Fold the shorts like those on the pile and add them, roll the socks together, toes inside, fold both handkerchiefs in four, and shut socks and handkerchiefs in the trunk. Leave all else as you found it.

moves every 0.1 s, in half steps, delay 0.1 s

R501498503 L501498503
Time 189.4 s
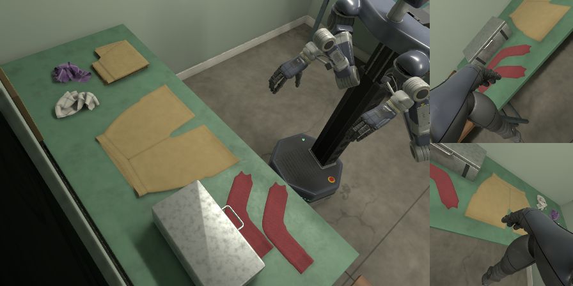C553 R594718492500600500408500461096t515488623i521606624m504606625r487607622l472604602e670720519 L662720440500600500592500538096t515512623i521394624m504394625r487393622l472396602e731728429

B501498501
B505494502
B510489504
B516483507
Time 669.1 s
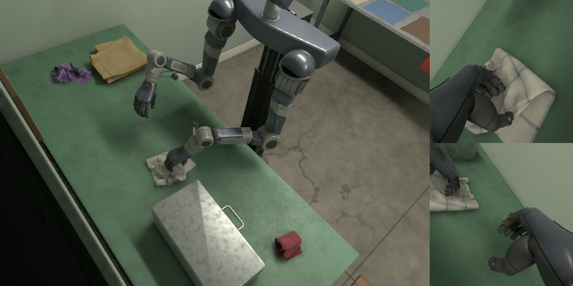C553 R447767490498600492465492407050t515515624i521579626m504580625r488580622l473582609e508765548 L482801443501600500598499518040t515481624i521426625m504426625r487425622l472423610e582765460

hold
hold
L503498508500494500500m500499500
L503498514500486500500
L504498517500484500500
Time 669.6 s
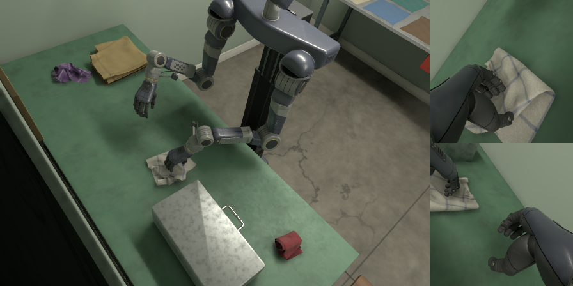C553 R447767490498600492465492407050t515515624i521579626m504580625r488580622l473582609e508765548 L482801443501600500598499521040t515481624i521426625m504425625r487425622l472423610e583765460

L502500515500484500500t500499500r500502500l500502500
L502500513500484500500t500495500i500502500m500501500r500505500l500506500
L502498515500484500500t501493499i500503500m500502500
L502498515500484500500m500503500
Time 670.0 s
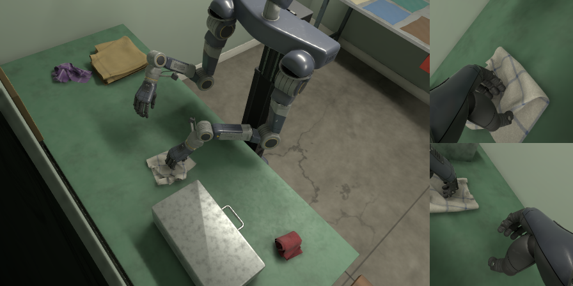C553 R447767490498600492465492407050t515515624i521579626m504580625r488580622l473582609e508765548 L482801446501600501594499533037t515479624i521427625m504425625r487428622l472426610e583765462

L502500515500484500500t500497500i500502500r500503500l500502500
L501500514500486500500m500502500l500502500
L499498516500486500500t500501501r500503500l500503500
L499498513500486500500m500501500
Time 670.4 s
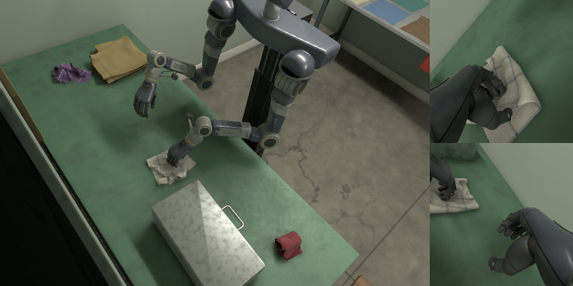C553 R447767490498600492465492407050t515515624i521579626m504580625r488580622l473582609e508765548 L482801450501600501590499544031t515475624i521429625m504428625r487432622l472430610e583765463

L501500514497486500500t500501500m500501500r500502500l500502500
L499500516499486501500
L498498517500486500500
L498498514500486500500t500501500
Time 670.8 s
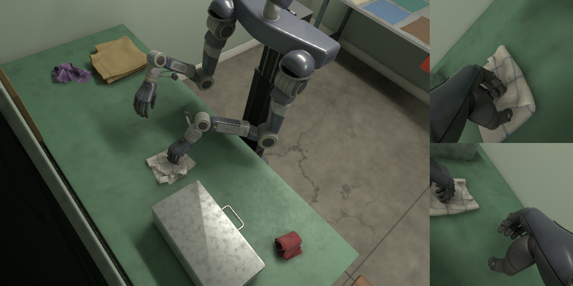C553 R447767490498600492465492407050t515515624i521579626m504580625r488580622l473582609e508765548 L482801453500600501584499554031t515476624i521429625m504429625r487434622l472432610e582765463

L496498513500488500500
hold
L502500504500498500500
L504500501
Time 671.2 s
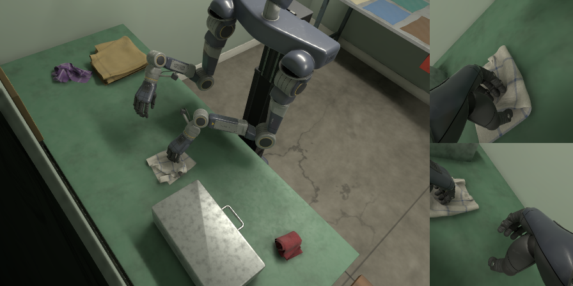C553 R447767490498600492465492407050t515515624i521579626m504580625r488580622l473582609e508765548 L481801455501600500581499559032t515476624i521429625m504429625r487434622l472432610e579765462

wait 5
L503500500
hold
L500500500
hold
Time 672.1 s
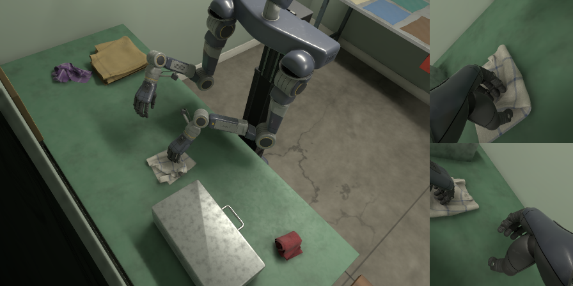C553 R447767490498600492465492407050t515515624i521579626m504580625r488580622l473582609e508765548 L481801455501600501580499559032t515476624i521429625m504429625r487434622l472432610e580765462

L501492501
L503478500500502500500
L503466500500504500500
L503464500500504500500
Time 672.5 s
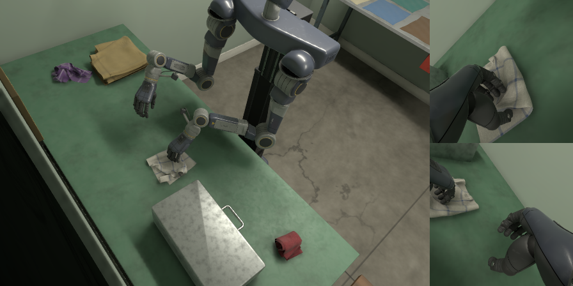C553 R447767490498600492465492407050t515515624i521579626m504580625r488580622l473582609e508765548 L481799455501600500581499559032t515476624i521430625m504430625r487434622l472432610e579765462

L504466498500504500500t500504500i500496500m500496500r500491500l500491500
L504468498499504501500
L507472498500508503500
L508476497500512503500
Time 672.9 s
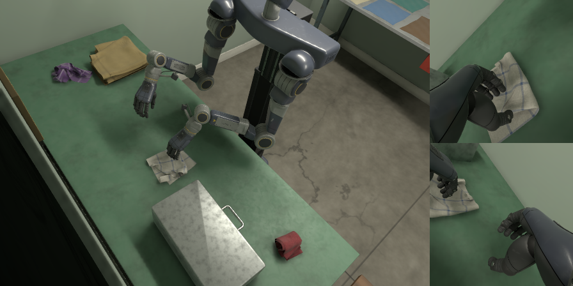C553 R447767490498600492465492407050t515515624i521579626m504580625r488580622l473582609e508765548 L482792455500600500583500556037t515479624i521427625m504427625r487428622l472425610e578765461

L511476494499516504500
L517476491497522506500
L525478485497524506500
L529480480499524507500
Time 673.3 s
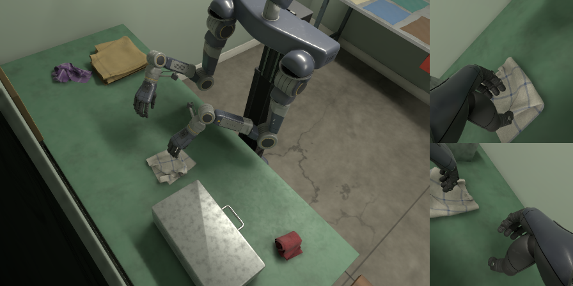C553 R447767490498600492465492407050t515515624i521579626m504580625r488580622l473582609e508765548 L484787453497600499589503546039t515480624i521426625m504426625r487425622l472423610e582765463

L534480477499522507500
L540480474499522507500
L544482470496524507500
L548484465496524507500
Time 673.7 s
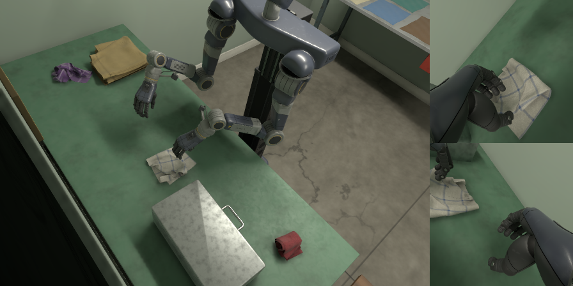C553 R447767490498600492465492407050t515515624i521579626m504580625r488580622l473582609e508765548 L490782448492600499595508529039t515480624i521426625m504426625r487425622l472423610e589766469

L554484462497524506500
L556484459499524507500
L559488456499524507500
L563490455497524506500
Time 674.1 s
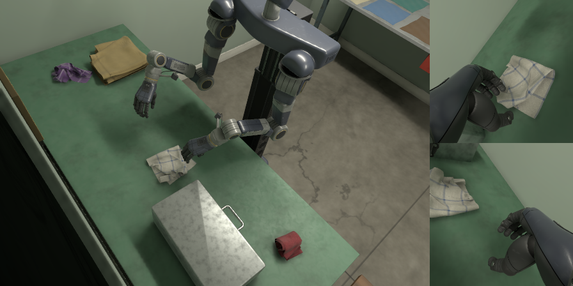C553 R447767490498600492465492407050t515515624i521579626m504580625r488580622l473582609e508765548 L501779440486599500598514512039t515480624i521426625m504426625r487425622l472423610e593766476

L550492467497518503500
L522496485499508501500
L506498497
hold
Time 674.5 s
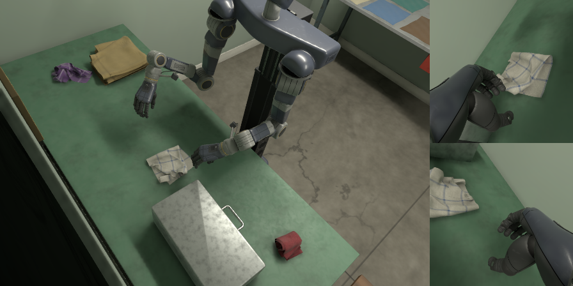C553 R447767490498600492465492407050t515515624i521579626m504580625r488580622l473582609e508765548 L511777433482598500598518499039t515480624i521426625m504426625r487425622l472423610e593766478

hold
L477508498500502497500t500502500i500499500m500499500r500499500l501499500
L453514495500506497500t500503500i500498500m500498500r500498500l501498500
R500500500 L446518494500506497500r500498500
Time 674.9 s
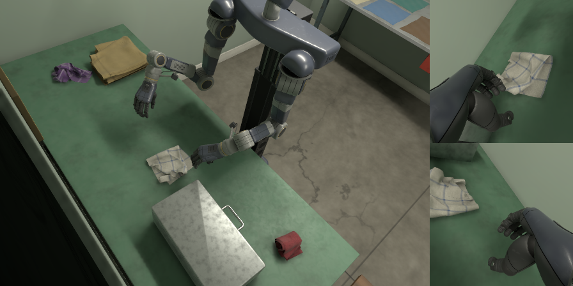C553 R447767490498600492465492407050t515515624i521579626m504580625r488580622l473582609e508765548 L509778432483599500599517499040t515481624i521425625m504425625r487425622l472423610e592767476

L450518495500504497500t500502500i500498500m500498500r500497500l500498500
L456518498499504499500r500498500
L462516497499506499500t500502500i500498500m500498500r500498500l500498500
L467518497500506497500
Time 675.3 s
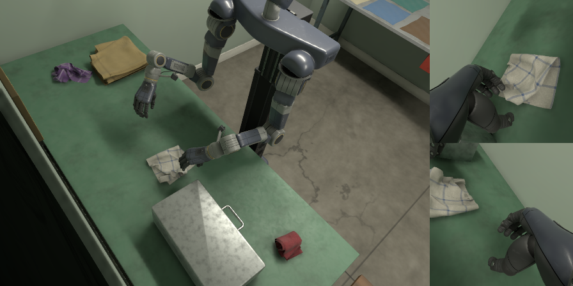C553 R447767490498600492465492407050t515515624i521579626m504580625r488580622l473582609e508765547 L497782431486599501599514495045t515483624i521423625m504423625r487422622l473421610e588766466

L474520498t500502500i500498500m500498500r500498500l500498500
L484520499500502500500
L493520502499504499500r500499500
L497520503
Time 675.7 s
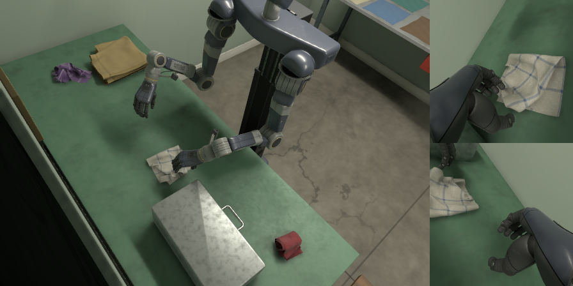C553 R447767490498600492465492407050t515515624i521579626m504580625r488580622l473582609e508765548 L492787430488599501599512491049t515485624i521421625m504421625r487420622l473418610e585765462

L500522503
L500524503
L501524501
L501524501
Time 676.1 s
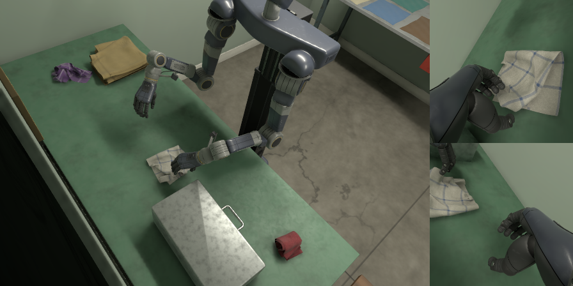C553 R447767490498600492465492407050t515515624i521579626m504580625r488580622l473582609e508765548 L491792431488599501599512490049t515485624i521421625m504421625r487420622l473418610e585766463

L500526500
L501526501
L501524501
L503514500
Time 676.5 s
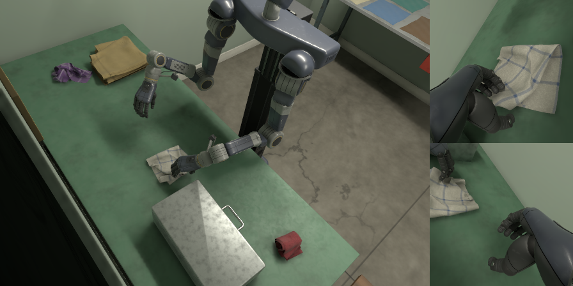C553 R447767490498600492465492407050t515515624i521579626m504580625r488580622l473582609e508765548 L491798431488599501599512490050t515485624i521421625m504421625r487420622l473418610e586766464

hold
L501500501
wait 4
L501498501
hold
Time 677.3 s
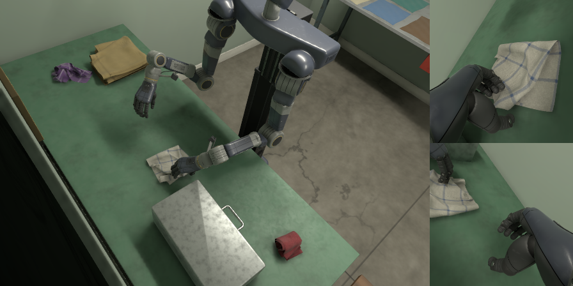C553 R447767490498600492465492407050t515515624i521579626m504580625r488580622l473582609e508765548 L491800431488599501599512490050t515485624i521421625m504421625r487420622l473418610e587766465

hold
L500498500
Lt500498500i500502500m500503500r500503500l500502500
L501498501t500495500m500501500r500506500l500506500
Lt500498500m500502500r500502500l500501500
Lt500495500i500502500r500504500l500504500
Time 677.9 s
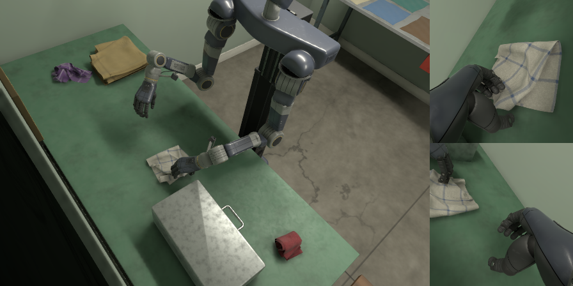C553 R447767490498600492465492407050t515515624i521579626m504580625r488580622l473582609e508765548 L490799431488599501599512490046t515484624i521422625m504422625r487423622l473421610e586766464

Lt500498500i500503500m500503500r500501500l500501499
Lt500496500i500502500m500501500r500503500l500504499
Lt501490499i500505500m500503500r500503500l500503500
Lt500498500i500501500m500501500r500504500l500503500
Lt500494499i500504500m500503500r500503500l500503500
